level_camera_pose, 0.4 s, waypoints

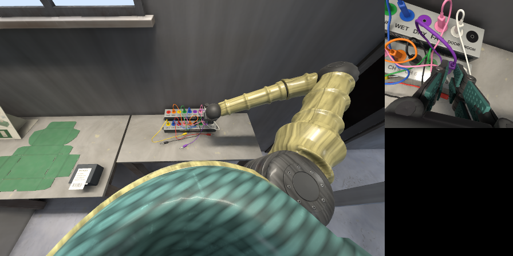R 112 713 582, -1 88 48, 100 0 2, 13. Base. Head -30 54. Camera 834, 0 81 58, 100 0 0
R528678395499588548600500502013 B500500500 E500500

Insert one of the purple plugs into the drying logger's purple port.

R528680396498587549600501503007 E501499
